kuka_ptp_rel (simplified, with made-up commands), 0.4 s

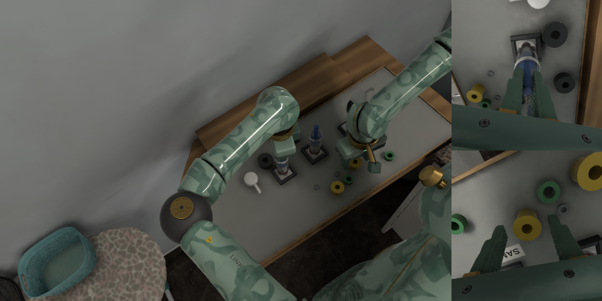R joints 104 28 -124 117 103 -70 117, 374 -122 57, -1 1 -100, 17 98 1, 53. L joints 98 18 -98 92 122 -100 -6, 471 49 152, 1 1 -100, 94 -34 1, 11. Torso joints 377. Base. Camera 112 248 978, 48 -9 -87, -50 -84 -19

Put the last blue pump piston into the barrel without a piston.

R: PTP_REL {A1 -0.20, A2 -0.04, A3 -0.04, A4 -0.18, A5 -0.16, A6 0.08, A7 -0.08}
L: PTP_REL {A1 -0.32, A2 -0.07, A3 -0.03, A4 -0.23, A5 -0.34, A6 0.16, A7 -0.20}
L: GRIP(7.6)
